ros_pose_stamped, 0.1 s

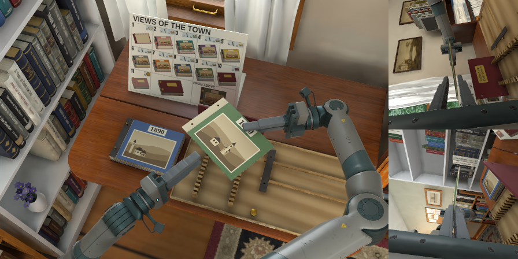R 501 -498 260, 17 98 0, 0 0 -100, 4. L 457 -324 261, 36 -93 1, 0 0 -100, 24. Base. Camera -27 -204 1305, 48 -12 -87, -32 -94 -4
right_pose: {position: {x: 0.5010, y: -0.4977, z: 0.2600}, orientation: {x: -0.705, y: 0.061, z: -0.063, w: 0.704}}
right_gripper: {position: 0.0043}
left_pose: {position: {x: 0.4573, y: -0.3240, z: 0.2614}, orientation: {x: -0.129, y: 0.693, z: -0.697, w: 0.131}}
left_gripper: {position: 0.0243}
base: {forward: 0.0000, left: 0.0000, turn_left: 0.000}

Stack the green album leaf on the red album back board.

right_pose: {position: {x: 0.5010, y: -0.4976, z: 0.2605}, orientation: {x: -0.703, y: 0.061, z: -0.062, w: 0.705}}
right_gripper: {position: 0.0000}
left_pose: {position: {x: 0.4574, y: -0.3252, z: 0.2611}, orientation: {x: -0.129, y: 0.693, z: -0.697, w: 0.131}}
base: {forward: 0.0001, left: 0.0001, turn_left: 0.000}
